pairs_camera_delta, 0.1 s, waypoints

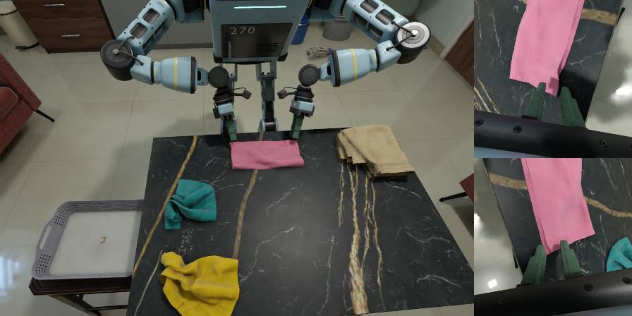R -15 -80 902, 24 92 31, 5 31 -95, 24. L 212 -88 915, -17 94 29, -6 -30 95, 24. Base. Camera 1471, 1 -58 -81

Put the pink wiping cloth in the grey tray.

R: position x=+0 y=-18 z=+1 rotation rx=+3.2 ry=-0.1 rz=+0.1 grip=+3 | L: position x=+0 y=-22 z=+4 rotation rx=+3.8 ry=-0.3 rz=+0.3 grip=+3 | base forward=+0 left=+0 turn_left=+0.0
